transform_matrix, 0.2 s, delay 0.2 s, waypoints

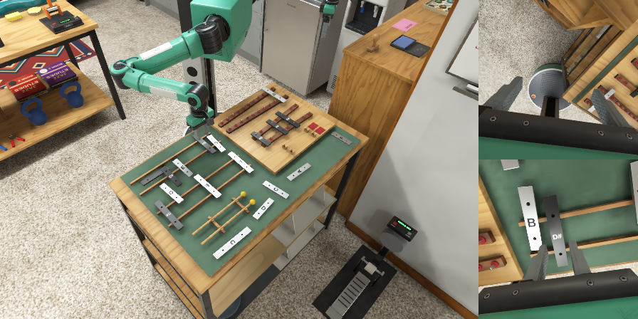R 170 -604 79, 0 0 -100, -47 -88 1, 34. L 549 33 310, 0 0 -100, 0 -100 0, 110. Base. Camera 643 -1479 1054, -22 62 -76, 94 33 0
right matrix: 0.882 -0.471 -0.004 0.170 -0.471 -0.882 -0.004 -0.604 -0.002 0.005 -1.000 0.079; gripper: 0.034
left matrix: 1.000 0.001 -0.002 0.549 0.001 -1.000 0.002 0.033 -0.002 -0.002 -1.000 0.310; gripper: 0.110
base: 0.000 0.000 0.000

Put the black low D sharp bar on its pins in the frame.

right matrix: 0.882 -0.472 -0.006 0.172 -0.472 -0.882 -0.006 -0.604 -0.002 0.008 -1.000 0.071
left matrix: 1.000 0.001 -0.001 0.550 0.001 -1.000 0.001 0.033 -0.001 -0.001 -1.000 0.309
